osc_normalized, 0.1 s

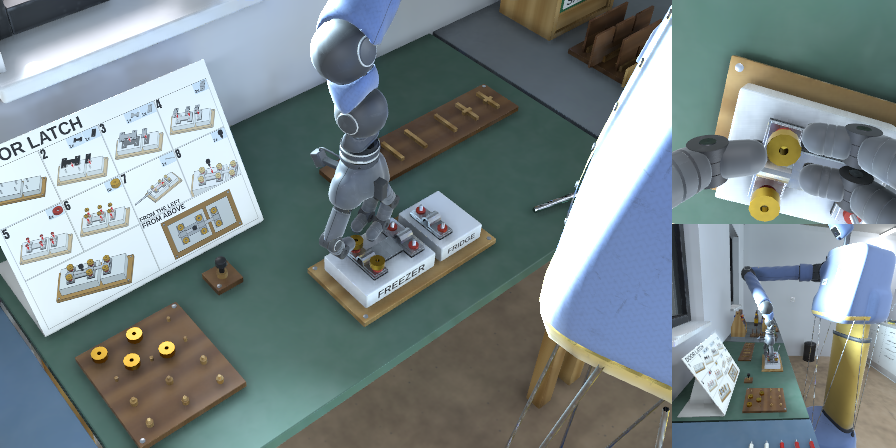R 527 -110 76, 0 1 -100, -13 -99 -1, 22, tips 0 -23 158, 15 21 161, -15 21 160. Base. Camera 48 766 1111, 36 -61 -71, -86 -52 1

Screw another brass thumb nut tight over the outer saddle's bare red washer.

[-0.003, 0.000, -0.006, -0.002, 0.000, 0.297, 0.75, 0.000, 0.016, 0.000, 0.000, -0.013, -0.006, 0.000, -0.009, 0.000, 0.000, 0.000, 0.000]
